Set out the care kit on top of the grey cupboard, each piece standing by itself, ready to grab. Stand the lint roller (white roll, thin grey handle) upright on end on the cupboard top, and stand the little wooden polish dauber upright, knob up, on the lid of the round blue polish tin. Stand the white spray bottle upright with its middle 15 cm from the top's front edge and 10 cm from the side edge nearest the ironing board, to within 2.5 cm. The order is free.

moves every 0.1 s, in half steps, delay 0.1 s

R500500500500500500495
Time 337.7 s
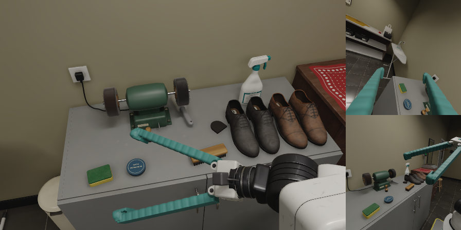C545 R463655351414540533516460590190e673603270

R503500508
R506502520502500498480
R507508533505498493500
R508516547509496487500
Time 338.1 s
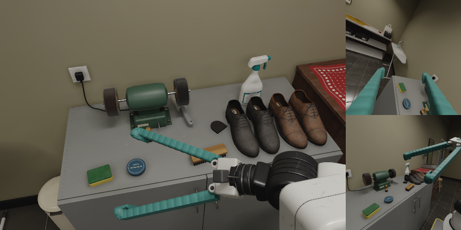C545 R464656355415541533515458590175e669602265

R507522554512496481500
R504530564518494474484
R503542576523488464500
R500556586526484455472
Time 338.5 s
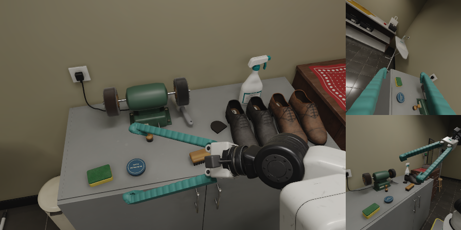C545 R464662367421552532500447585157e653597260

R500560592528484451500
R501560594528482451472
R501558596528480451500
R501558594526478451475
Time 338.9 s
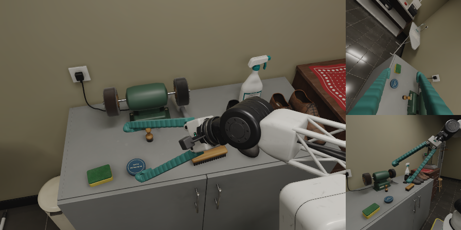C545 R464674386436570533468437571121e631588271

R500556590524478452500
R498556589522476452477
R498556589520474452500
R498556589518472452472
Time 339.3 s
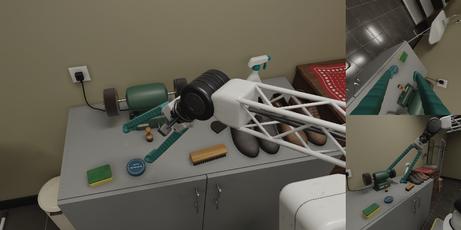C545 R464686404456583533435445552092e609583289

R498556591516470452500
R498556591512470453475
R498556591510470453500
R498554585510470453500
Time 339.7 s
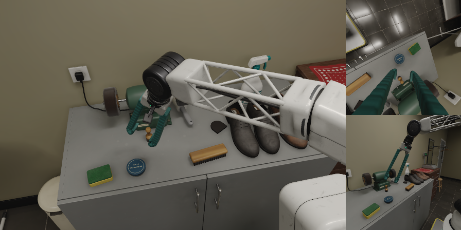C545 R463699425481593531408472528059e585582308

R497550581508470455500
R498544570506472461500
R500542562503478468500
R498536548502486478500
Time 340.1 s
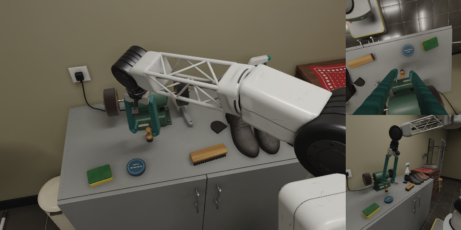C545 R463707438498595531401494510059e564586325

R497530534503492488500
R502516518504496496500
R501508508
R500504504
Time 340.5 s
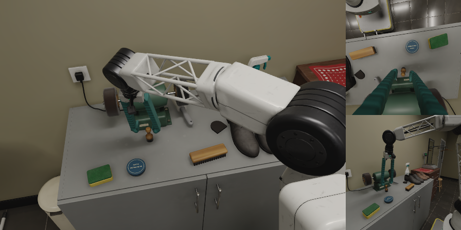C545 R463712443502595532400500506059e559588330

hold
hold
R500508504
R501520508
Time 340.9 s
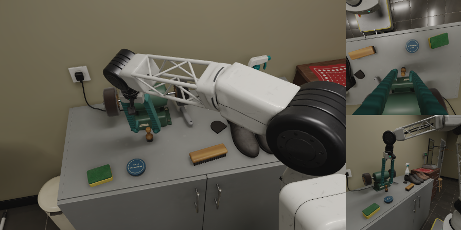C545 R463713444502595532400500507059e559588330

R501536512
R503546514
R502552518
R502550518
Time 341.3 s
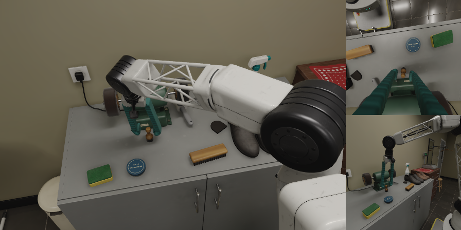C545 R463723447502595532400500507059e556589333

R502550518
R501546516
R501538512
R501530508502500500469
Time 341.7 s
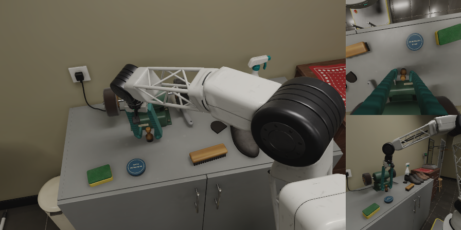C545 R464732450502595532400500507059e553590336

R501516506
R500508504500500500500
hold
hold
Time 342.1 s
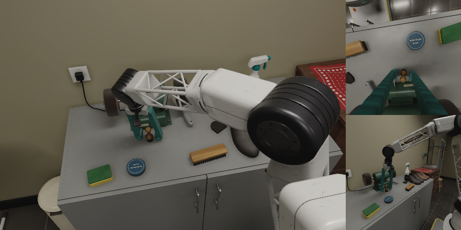C545 R464734451502595532400500507055e552590337

hold
hold
hold
hold
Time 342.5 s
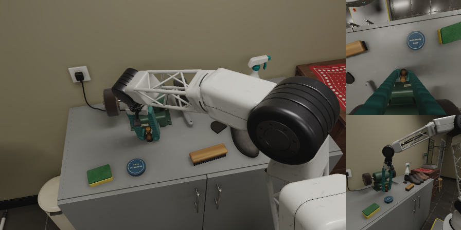C545 R464734451502595532400500507033e552590337

hold
hold
R500492496
R497484490500496500500
R494478474500486500500
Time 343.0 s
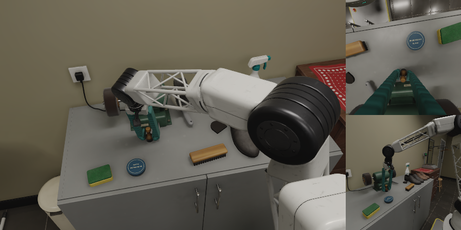C545 R463732450502595532400500506032e553590336

R490476459500476500500
R485474441500468500500
R482472431498464502500
R481470425496462502500
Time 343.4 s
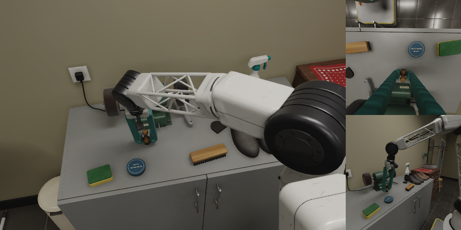C545 R460727439495594533401501485032e561587328

R479468426496462500500
R477474422496462500500
R479484422496462500500
R479490426496462500500
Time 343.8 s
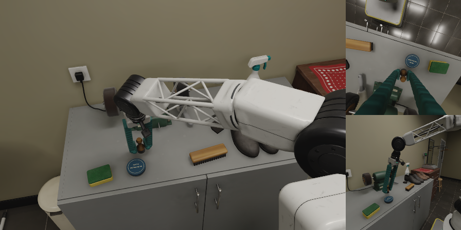C545 R456722423487594530409501458032e569584319

R482496431496466500500
R485506447496472500500
R491512463498480502500
R494520482498488500500
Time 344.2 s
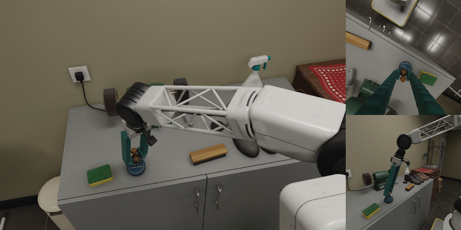C545 R452723411481595527420501441032e574583314

R497516492
R500512498
R502506500
hold
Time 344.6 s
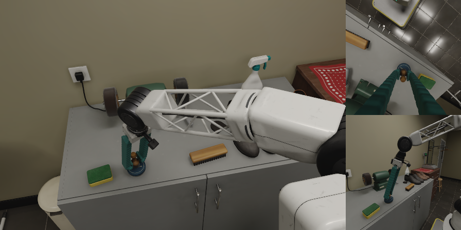C545 R452725410480595526421500439032e573583315

hold
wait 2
R500504500
R500508500
R498512500
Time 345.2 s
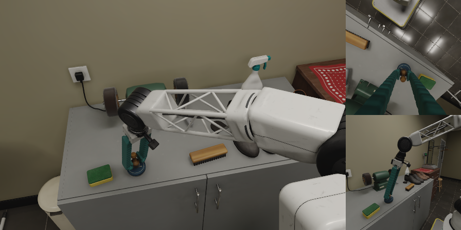C545 R452726410481595526421500439032e573583315

R498512500
R498512500
R500510500
R500500500
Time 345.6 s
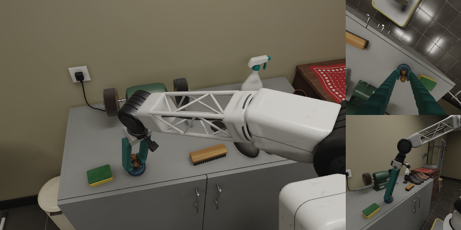C545 R452728410480595526421500439032e572583315

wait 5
R500500500500500500526
hold
hold
hold
hold
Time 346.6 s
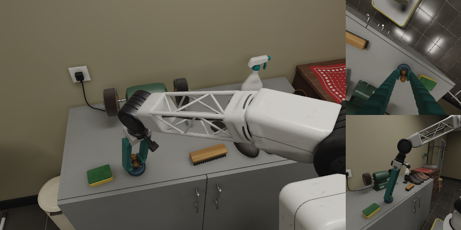C545 R452728410480595526421500439034e572583315

hold
hold
hold
hold
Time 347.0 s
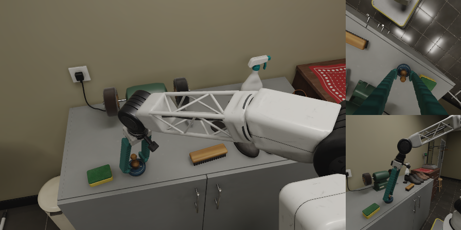C545 R452728410480595526421500439058e572583315

hold
R502488500
R502474500
R495464509
R484466524
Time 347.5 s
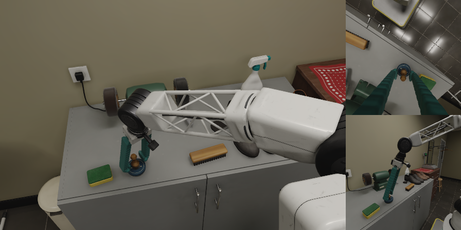C545 R452724410480595526421500439058e573583315

R464480549
R450494569
R447500577
R461494574502502502500
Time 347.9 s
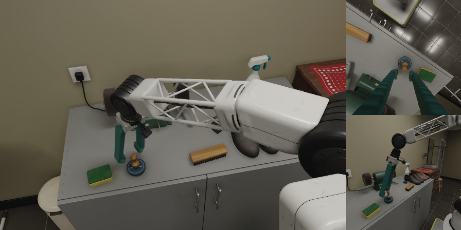C545 R443720423481595525421500439058e563586324

R498486564506506503500
R539480553509510505500
R575482547511514505500
R593492546512516505500
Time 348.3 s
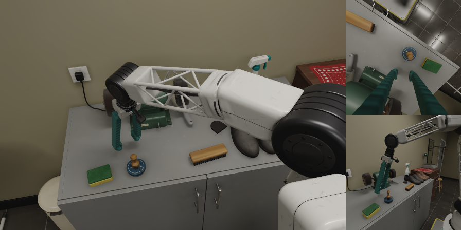C545 R446718434480594528418500443058e565586325

R600500543512516505500
R604502541510514503500
R604506539506512501500
R602508537
